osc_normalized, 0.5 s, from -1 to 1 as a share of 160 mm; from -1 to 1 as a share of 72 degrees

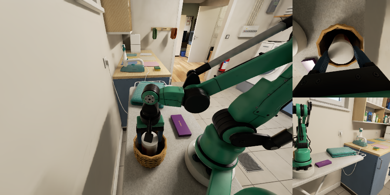R 181 101 978, 0 0 -100, 71 70 0, 57. Camera 56 271 1288, 53 -64 -56, -77 -63 0

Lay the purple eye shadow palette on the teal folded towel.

[0.000, 0.000, 0.031, 0.000, 0.000, 0.000, -0.78]
